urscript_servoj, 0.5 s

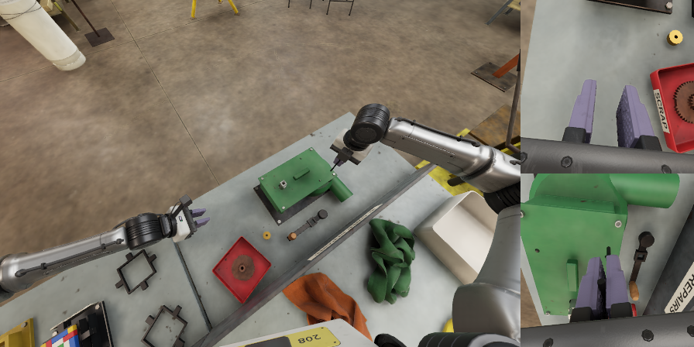R joints 73 64 -80 114 81 -88 -80, 461 -329 246, 0 0 -100, -77 -63 0, 4. L joints 73 63 -111 130 52 -23 10, 372 161 158, 24 -67 -71, -94 -34 0, 24. Torso joints 406. Base. Camera 220 -11 754, 42 -8 -90, -18 -98 0
servoj([1.2714, 1.1114, -1.3881, 1.9880, 1.4152, -1.5436, -1.3887]) # right
rq_move(244) # right
servoj([1.2712, 1.0975, -1.9404, 2.2610, 0.9009, -0.4099, 0.1676]) # left
rq_move(190) # left
set_torso([0.406])
set_base([0.000, 0.000, 0.0000])

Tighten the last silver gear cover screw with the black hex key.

servoj([1.3600, 0.8327, -1.4264, 1.9807, 1.4357, -1.6176, -1.6496]) # right
rq_move(254) # right
servoj([1.2701, 1.0971, -1.9406, 2.2602, 0.9000, -0.4092, 0.1676]) # left
set_base([0.000, 0.000, 0.0004])
